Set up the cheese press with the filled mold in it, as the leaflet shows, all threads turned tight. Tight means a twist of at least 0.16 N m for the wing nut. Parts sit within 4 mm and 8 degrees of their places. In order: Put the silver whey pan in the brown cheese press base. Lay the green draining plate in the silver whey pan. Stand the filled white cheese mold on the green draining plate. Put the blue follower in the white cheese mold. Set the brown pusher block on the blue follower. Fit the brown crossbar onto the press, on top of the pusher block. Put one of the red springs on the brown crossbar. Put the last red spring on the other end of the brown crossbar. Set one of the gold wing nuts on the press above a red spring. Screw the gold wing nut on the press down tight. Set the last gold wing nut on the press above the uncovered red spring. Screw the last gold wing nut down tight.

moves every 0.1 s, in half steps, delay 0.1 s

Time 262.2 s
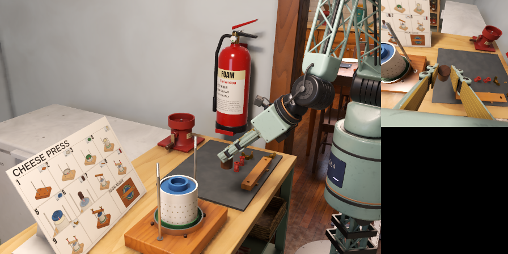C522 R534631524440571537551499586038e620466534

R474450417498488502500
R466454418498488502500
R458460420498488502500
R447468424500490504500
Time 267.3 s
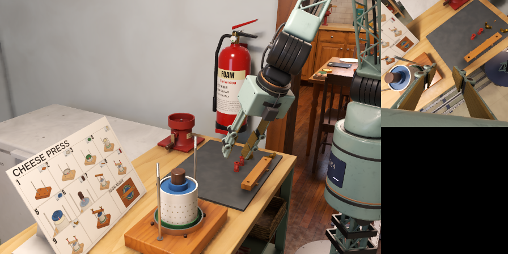C522 R540623511472592529594520528054e621460545

R544554578484532491500
R545554576482532491500
R542554578482534491500
R540554578484532491500
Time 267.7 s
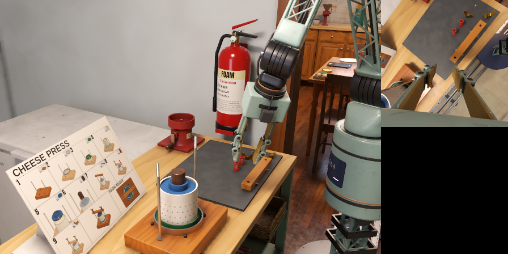C522 R550635528484596521599516501054e617458554

R542552578484532491500
R540550580482532491500
R538550582482532491500
R534548580484530491500
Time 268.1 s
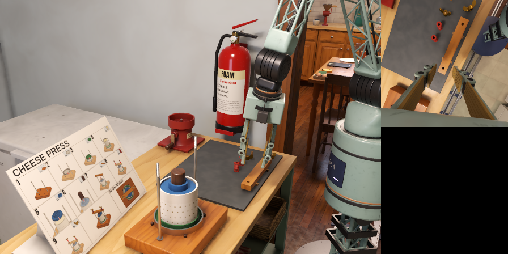C522 R559647545493599511596509475054e611458563

R529542571488528493500
R520530553492520496500
R511518531496512496500
R507508514498506498500
